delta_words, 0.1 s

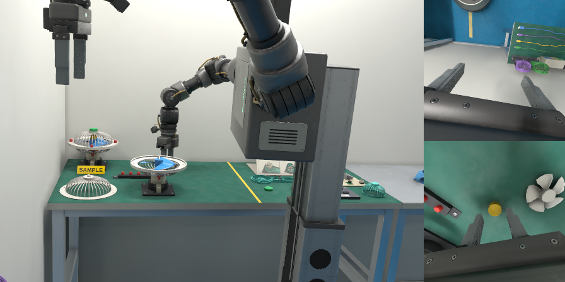R -157 522 1821, 0 100 -1, 41 0 91, 44. L -249 76 798, 0 100 0, 6 0 -100, 110. Base. Camera 1368, 2 22 98, 100 -7 0

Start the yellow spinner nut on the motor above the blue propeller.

R down 3 tipaway 0 L right 0
